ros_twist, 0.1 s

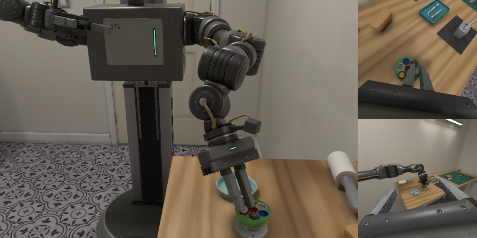R 442 -46 360, 50 86 -7, 85 -47 25, 110. L 791 340 70, 51 33 -79, 55 -84 0, 13. Camera 1322 260 474, -92 -8 -39, -8 100 -2

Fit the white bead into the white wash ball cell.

right_twist: {linear: {x: 0.000, y: 0.000, z: 0.000}, angular: {x: 0.00, y: 0.00, z: 0.00}}
right_gripper: {position: 0.110}
left_twist: {linear: {x: -0.030, y: 0.058, z: 0.049}, angular: {x: -0.06, y: 0.12, z: 0.17}}
left_gripper: {position: 0.000}
